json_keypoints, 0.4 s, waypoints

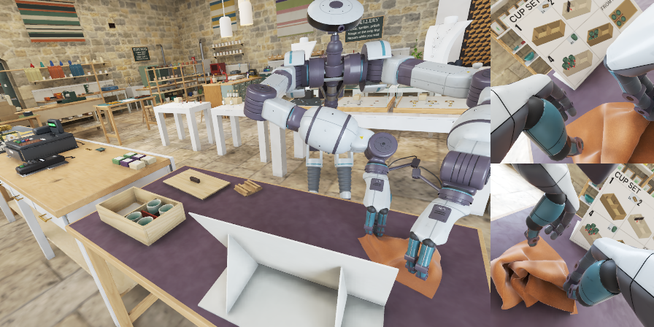R 781 84 900, 2 0 -100, 95 -31 2, 0, tips 19 55 152, 32 61 154, 5 61 155. L 899 164 899, 2 0 -100, -80 60 -1, 44, tips 21 -26 153, 30 -90 155, 6 -90 154. Base. Camera 1463 -105 1421, -88 -26 -39, -24 97 -11
{"right": {"points": [778.5, 83.7, 1020.1, 771.1, 86.8, 899.9, 790.1, 80.6, 900.3], "thumb": [19.5, 54.8, 152.4], "index": [31.7, 61.3, 154.4], "middle": [5.5, 61.4, 155.1]}, "left": {"points": [897.1, 164.6, 1018.7, 873.5, 183.2, 898.3, 924.4, 145.0, 899.2], "thumb": [21.1, -26.2, 153.1], "index": [30.0, -90.0, 154.6], "middle": [5.8, -90.4, 154.3]}, "base": [0.0, 0.0, 0.000]}

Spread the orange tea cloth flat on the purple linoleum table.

{"right": {"points": [778.5, 84.0, 1020.3, 771.1, 87.1, 900.1, 790.1, 80.9, 900.4], "thumb": [24.9, 78.9, 141.8], "index": [28.9, 45.0, 147.1], "middle": [6.6, 51.8, 149.7]}, "left": {"points": [897.1, 164.0, 1006.3, 873.5, 182.7, 885.8, 924.4, 144.5, 886.7], "thumb": [21.2, -26.0, 153.1], "index": [30.0, -89.5, 154.6], "middle": [5.8, -90.0, 154.2]}, "base": [-0.1, -0.2, 0.000]}
